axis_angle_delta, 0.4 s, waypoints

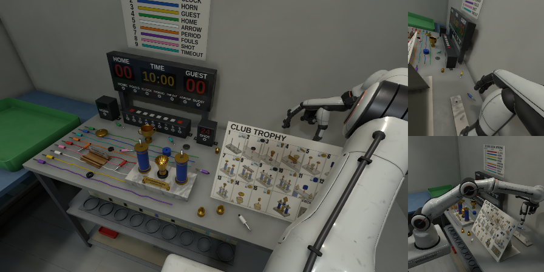R 742 -164 191, -15 14 -98, 70 71 -1, 114, tips 21 -2 177, 34 134 178, 9 135 178, -14 57 93, -31 56 84. Base. Camera 21 93 634, 77 16 -62, 27 -96 8

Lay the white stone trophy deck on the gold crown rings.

position: 0.5 -0.6 -11.1; rotation: 0.15 -0.02 -0.99 4.2; thumb: 0.0 0.1 0.0; index: 0.0 0.0 0.0; middle: 0.0 0.0 0.0; ring: 0.0 0.0 0.0; little: 0.0 0.0 0.0
